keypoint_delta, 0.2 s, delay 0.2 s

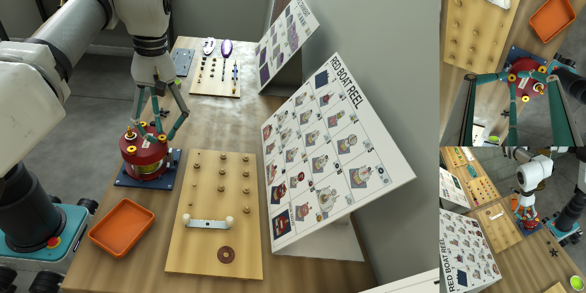R -112 411 475, 0 100 0, -98 0 19, 25, tips 0 -19 199, 16 10 200, -16 10 200. Base. Camera 530, 4 68 73, 100 -6 0

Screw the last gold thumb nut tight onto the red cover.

R500508500482499540518499460t500500500i500500500m500500500 B500500500
